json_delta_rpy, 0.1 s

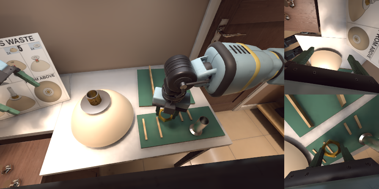R 403 -123 73, 1 0 -100, -34 -94 -1, 52. L 480 374 149, -3 -37 -93, 99 -13 2, 110. Base. Head -6 52. Camera 186 -8 482, 62 -6 -78, -10 -99 0

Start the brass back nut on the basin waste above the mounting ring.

{"right": {"position": {"x": 3.2, "y": 17.5, "z": 12.8}, "rotation": {"roll": 0.0, "pitch": 0.0, "yaw": 5.7}, "grip": 0.40}}
